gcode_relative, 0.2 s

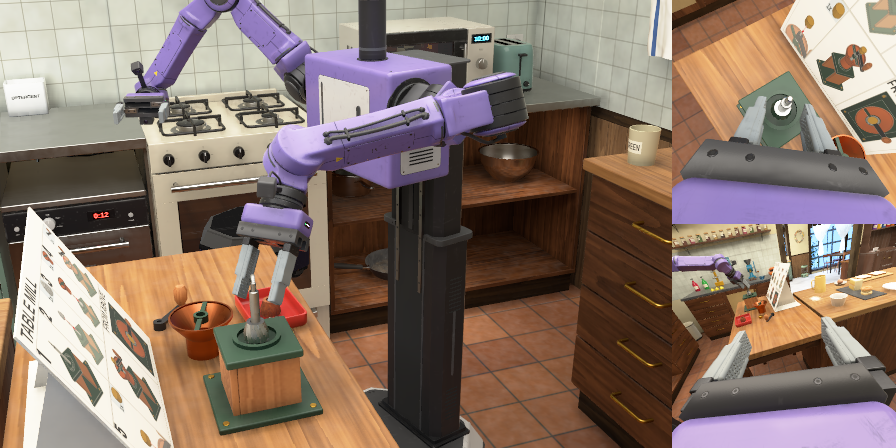R 467 -367 242, 48 88 -7, 88 -48 1, 94. L 601 493 168, 51 33 -79, 55 -84 0, 47. Base. Camera 1027 1376 650, -50 -79 -36, -84 54 -2

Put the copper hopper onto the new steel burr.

T2 G91 G1 X-5.3 Y-19.6 Z34.6 A0.3 B0.1 C2.5 S35.4
